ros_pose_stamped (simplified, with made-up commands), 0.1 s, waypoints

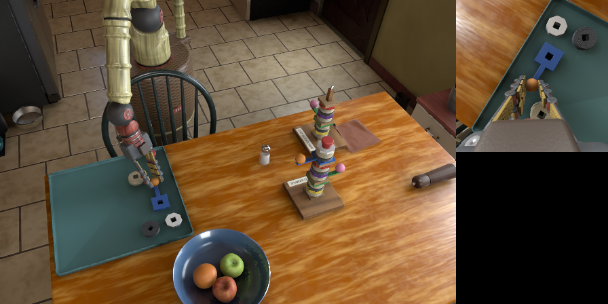R 536 -323 41, 33 9 -94, 26 -97 -1, 29. Base. Camera 1381 -679 1130, -53 43 -73, 63 78 1
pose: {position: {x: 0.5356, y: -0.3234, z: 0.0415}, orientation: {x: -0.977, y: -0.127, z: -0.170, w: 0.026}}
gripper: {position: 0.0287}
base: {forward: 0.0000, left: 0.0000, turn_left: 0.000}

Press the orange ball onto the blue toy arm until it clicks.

pose: {position: {x: 0.5355, y: -0.3233, z: 0.0393}, orientation: {x: -0.977, y: -0.126, z: -0.170, w: 0.027}}
gripper: {position: 0.0419}
base: {forward: 0.0005, left: -0.0007, turn_left: 0.000}
